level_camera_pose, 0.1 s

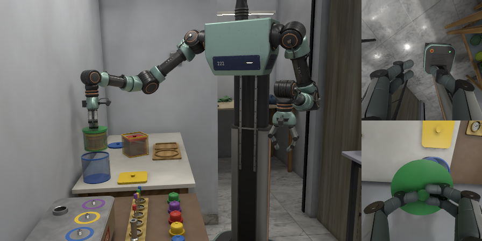R -406 294 1405, 1 100 -4, 19 -4 -98, 10, tips 0 -14 127, 12 14 130, -12 13 129. L 406 351 1218, 0 100 0, -86 0 51, 31, tips 0 24 146, 12 -23 147, -12 -23 147. Base. Camera 1323, -1 19 98, 100 3 0
R398573601501600496519496402010t500500500i500500500m500500500 L602588555500600500414500551031t500500500i500500500m500500500 B500500500

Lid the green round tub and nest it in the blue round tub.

R398573601501600496519496402000t500514491i500485491m500487493 L601588554500600500414500551031t500501501 B492490542
